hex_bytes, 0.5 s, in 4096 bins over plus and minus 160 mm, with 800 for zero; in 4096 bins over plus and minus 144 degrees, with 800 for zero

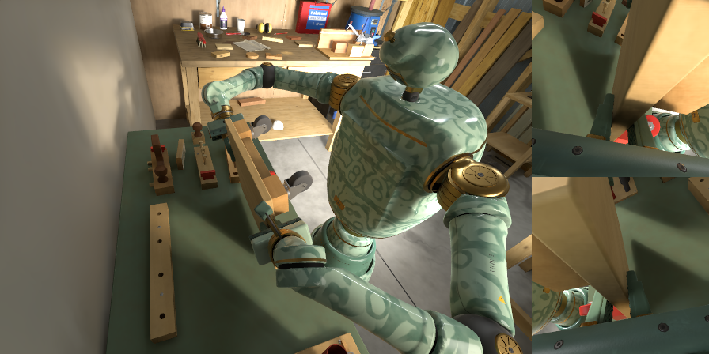R -35 481 603, 40 57 -72, -91 22 -34, 18. L 60 479 353, -16 59 79, 91 -21 35, 18. Base. Camera 671, 7 68 73, 99 -11 0

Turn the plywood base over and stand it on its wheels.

8A57E478C754805710FFF8A481D7888AB7FF8EDFFF800800800
